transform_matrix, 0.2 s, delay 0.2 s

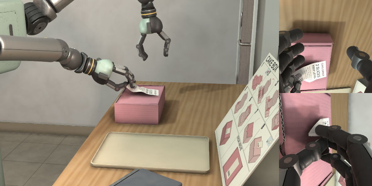R 579 202 116, 62 65 -44, 41 20 89, 0, tips 0 -5 144, 23 -5 143, 0 7 147, -23 -5 143. L 586 379 188, 13 6 -99, 92 37 15, 65, tips 0 42 145, 23 -41 147, 0 -40 147, -23 -41 146. Base. Camera 1311 -957 508, -49 82 -30, 86 51 -2
right matrix: -0.666 0.411 0.622 0.579 0.733 0.204 0.649 0.202 0.140 0.889 -0.437 0.116; gripper: 0.000; thumb: 0.000 -0.005 0.144; index: 0.023 -0.005 0.143; middle: 0.000 0.007 0.147; ring: -0.023 -0.005 0.143
left matrix: -0.371 0.919 0.133 0.586 0.929 0.366 0.059 0.379 0.006 0.146 -0.989 0.188; gripper: 0.065; thumb: 0.000 0.042 0.145; index: 0.023 -0.041 0.147; middle: 0.000 -0.040 0.147; ring: -0.023 -0.041 0.146
base: 0.000 0.000 0.000

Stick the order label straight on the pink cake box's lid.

right matrix: -0.616 0.412 0.672 0.576 0.776 0.171 0.607 0.200 0.136 0.895 -0.425 0.121; thumb: 0.000 0.003 0.140; index: 0.023 -0.004 0.143; middle: 0.000 -0.009 0.139
left thumb: 0.000 0.043 0.145; middle: 0.000 -0.041 0.147; ring: -0.023 -0.040 0.147
